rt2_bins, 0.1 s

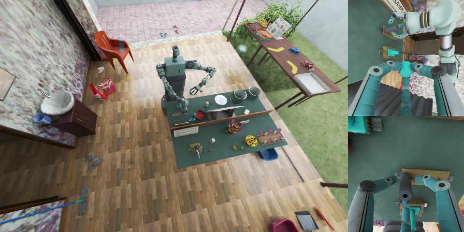R 617 23 71, 0 0 -100, -44 -90 0, 46, tips 0 -31 147, 27 15 147, -27 15 147. L 426 171 225, 39 -82 -42, 48 -21 85, 24, tips 0 19 145, 17 -10 146, -19 -11 145. Base. Camera 1392 -296 1570, -44 10 -89, 19 98 2

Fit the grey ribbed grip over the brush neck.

0 127 128 128 128 128 128 184 128 132 128 124 126 128 131 127 129 128 128 128 128 128 128 218 128 128 128 128 128 128 128 128 128 128 128 128
